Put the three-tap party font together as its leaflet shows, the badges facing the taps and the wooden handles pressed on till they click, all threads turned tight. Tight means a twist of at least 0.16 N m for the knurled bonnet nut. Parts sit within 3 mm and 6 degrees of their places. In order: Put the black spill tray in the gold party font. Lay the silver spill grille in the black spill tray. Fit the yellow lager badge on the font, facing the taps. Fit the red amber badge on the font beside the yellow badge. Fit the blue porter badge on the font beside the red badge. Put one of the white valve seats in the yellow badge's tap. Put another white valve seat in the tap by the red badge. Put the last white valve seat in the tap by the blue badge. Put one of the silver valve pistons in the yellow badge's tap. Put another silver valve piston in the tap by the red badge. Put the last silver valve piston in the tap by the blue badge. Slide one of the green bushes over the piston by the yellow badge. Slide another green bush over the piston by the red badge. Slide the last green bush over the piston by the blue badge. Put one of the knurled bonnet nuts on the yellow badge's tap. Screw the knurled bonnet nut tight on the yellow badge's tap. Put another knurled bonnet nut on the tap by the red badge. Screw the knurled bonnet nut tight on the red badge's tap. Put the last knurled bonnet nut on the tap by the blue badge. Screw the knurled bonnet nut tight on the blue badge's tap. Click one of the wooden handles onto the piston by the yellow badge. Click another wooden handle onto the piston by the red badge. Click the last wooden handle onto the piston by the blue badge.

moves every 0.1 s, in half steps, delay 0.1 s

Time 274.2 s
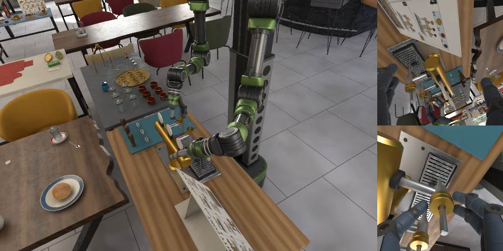C541 R469704494515599494553497585035t500474646i512527647m488526647e503664591 L484681401463584540407465489126t500575646i512426647m488426647e552653461

Rt500501500i500499500m500499500
Rt500509497i500493498m500494498
Rt500517493i500487496m500488496
Rt500522490i500483494m500483494
R500498504500508500500t500521491
R500498504500522500500i500482494m500483495
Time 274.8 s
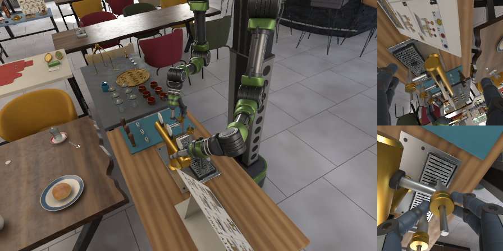C541 R469704494515599494553497585029t500478645i512524647m488524646e503664591 L484681401463584540407465489126t500575646i512426647m488426647e552653461

R500496504500536500500
R500496504500544500500
R500498504500548500500
R502498504500548500500
